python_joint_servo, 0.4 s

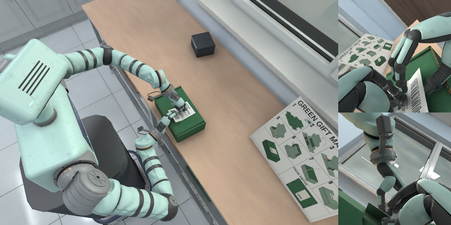R joints 40 34 -81 109 -39 -87 138, 454 -18 99, 82 32 -47, 50 0 87, 17, tips 13 24 104, 18 54 105, 3 54 105. L joints 56 37 -57 98 71 -51 16, 495 -15 88, 10 -19 -98, -45 87 -21, 0, tips 11 -37 99, 21 -39 105, 2 -39 103. Torso joints 249. Base. Camera 233 -445 1021, 20 43 -88, 88 -48 -4
right.servo_j([0.698, 0.592, -1.408, 1.907, -0.689, -1.518, 2.408])
right.gripper.move(0.017)
right.move_thumb(0.013, 0.024, 0.104)
right.move_index(0.018, 0.054, 0.105)
right.move_middle(0.003, 0.054, 0.105)
left.servo_j([0.982, 0.639, -1.003, 1.706, 1.248, -0.884, 0.287])
left.gripper.move(0.000)
left.move_thumb(0.011, -0.037, 0.099)
left.move_index(0.021, -0.039, 0.105)
left.move_middle(0.002, -0.039, 0.103)
torso.move(0.249)
base.move(0.000, 0.000, 0.000)

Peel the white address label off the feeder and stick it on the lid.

right.servo_j([0.656, 0.596, -1.416, 1.970, -0.706, -1.551, 2.373])
right.gripper.move(0.020)
right.move_thumb(0.014, 0.021, 0.105)
left.servo_j([0.976, 0.635, -1.008, 1.688, 1.250, -0.875, 0.270])
left.move_thumb(0.010, -0.035, 0.100)
left.move_index(0.022, -0.040, 0.105)
left.move_middle(0.001, -0.044, 0.107)
base.move(0.000, 0.000, -0.001)
